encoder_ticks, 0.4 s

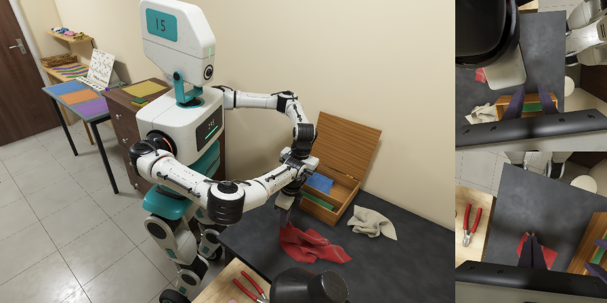R joints 93 19 -103 90 93 -78 -99, 463 -53 112, -1 0 -100, 17 99 0, 2. L joints 89 21 -84 92 89 -96 -34, 464 62 184, 0 0 -100, -97 24 0, 35. Torso joints 375. Base. Camera 527 -715 883, -33 75 -58, 92 40 0
3109,2262,875,3076,3111,1157,918,2,3055,2292,1093,3095,3059,958,1665,35,375,0,0,2048

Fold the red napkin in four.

3105,2233,881,3053,3112,1152,903,0,3054,2301,1094,3102,3059,958,1668,35,374,0,0,2035
